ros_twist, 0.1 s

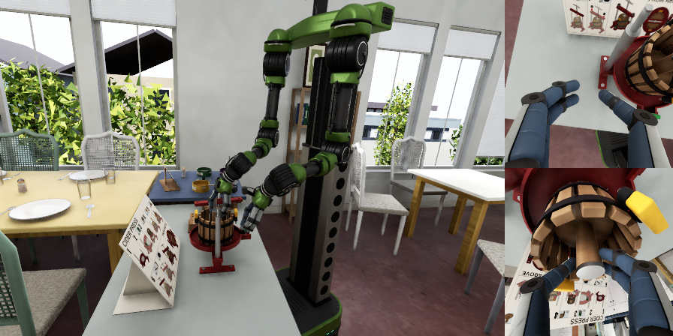R 506 8 909, 37 24 -90, -37 92 9, 29, tips 0 -24 145, 12 22 146, -12 22 146. L 481 208 941, 48 -11 -87, -31 -95 -5, 27, tips 0 23 145, 12 -22 147, -12 -21 146. Base. Camera 900 920 1386, -51 -82 -27, -86 51 5

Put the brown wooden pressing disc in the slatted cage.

right_twist: {linear: {x: 0.000, y: 0.000, z: 0.000}, angular: {x: 0.00, y: 0.00, z: 0.00}}
right_gripper: {position: 0.014}
right_thumb: {thumb_x: 0.000, thumb_y: 0.000, thumb_z: 0.000}
right_index: {index_x: 0.000, index_y: 0.000, index_z: 0.000}
right_middle: {middle_x: 0.000, middle_y: 0.000, middle_z: 0.000}
left_twist: {linear: {x: 0.000, y: 0.000, z: 0.000}, angular: {x: 0.00, y: 0.00, z: 0.00}}
left_gripper: {position: 0.028}
left_thumb: {thumb_x: 0.000, thumb_y: 0.000, thumb_z: 0.000}
left_index: {index_x: 0.000, index_y: 0.000, index_z: 0.000}
left_middle: {middle_x: 0.000, middle_y: 0.000, middle_z: 0.000}
cmd_vel: {linear: {x: 0.000, y: 0.000}, angular: {z: 0.00}}
